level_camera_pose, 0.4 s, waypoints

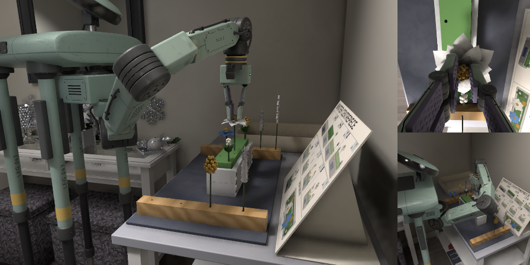R 107 154 920, -2 100 1, 95 2 -31, 13. Base. Camera 383, -1 22 98, 100 3 0
R527539480498600501595502469013 B500500500

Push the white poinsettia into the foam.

R527542480498600501595502469007
